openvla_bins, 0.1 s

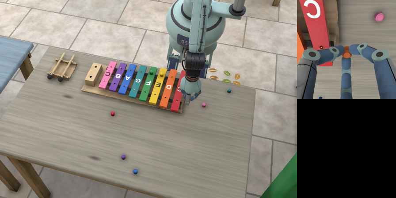R 182 0 1446, 0 61 79, 70 57 -43, 12, tips 0 -13 145, 12 6 146, -13 7 145. Base. Camera 1235, 0 -60 -80

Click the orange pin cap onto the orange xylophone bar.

120 111 136 128 128 128 0 128 128 128 128 128 128 128 128 128 128 128 128
